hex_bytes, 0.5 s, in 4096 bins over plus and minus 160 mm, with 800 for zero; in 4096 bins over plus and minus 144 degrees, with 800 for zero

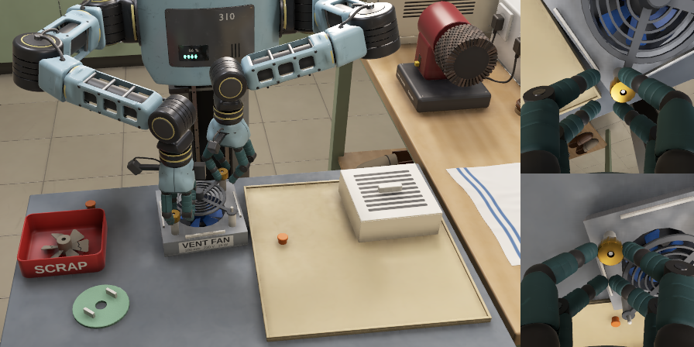R -151 884 1026, 0 100 0, 3 0 100, 20, tips 18 -16 130, 19 21 132, -19 9 128, -19 -7 128. L -61 885 1165, -1 100 -1, -94 -1 35, 16, tips 20 18 131, 19 -14 130, -19 -15 130, -19 14 130. Base. Camera 977, 0 61 79, 100 0 0

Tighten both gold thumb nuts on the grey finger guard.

80C800800800800800D7F7F97BE81480D87A8368008548258007908258087C08057FD7FB901D6C7FD7FF80C8008008008008008008008008007FF7FD7FF
